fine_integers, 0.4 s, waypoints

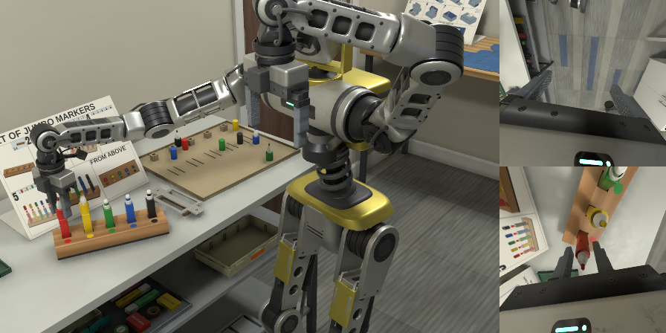R 582 -393 123, 0 0 -100, -32 95 0, 37. L 389 259 516, 0 0 -100, 0 100 0, 110. Base. Camera 971 969 935, -52 -71 -47, -79 61 -4
58243,-39271,12303,-5124,30973,29,3693,38912,25925,51645,-15,31409,4,11000,0,0,0

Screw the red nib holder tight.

58258,-39289,12309,-5979,30849,66,3895,38927,25926,51642,-15,31407,1,11000,0,-3,-3
